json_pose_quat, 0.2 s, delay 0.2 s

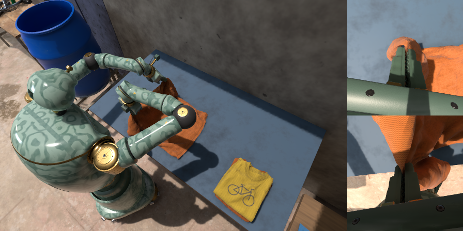R 334 -53 175, -1 16 -99, 1 -99 -16, 2. L 610 -47 177, 54 -21 -81, -32 -95 3, 4. Base. Camera 73 -610 1020, 37 37 -85, 61 -79 -8
{"right": {"position": [0.334, -0.053, 0.175], "rotation": [0.082, -0.997, -0.004, 0.004], "gripper": 0.002}, "left": {"position": [0.610, -0.047, 0.177], "rotation": [0.062, 0.941, -0.151, 0.298], "gripper": 0.004}, "base": [0.000, 0.000, 0.000]}

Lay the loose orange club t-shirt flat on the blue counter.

{"right": {"position": [0.333, -0.009, 0.132], "rotation": [0.009, -1.000, -0.004, 0.002], "gripper": 0.000}, "left": {"position": [0.611, -0.004, 0.133], "rotation": [0.093, 0.950, -0.124, 0.273], "gripper": 0.006}}
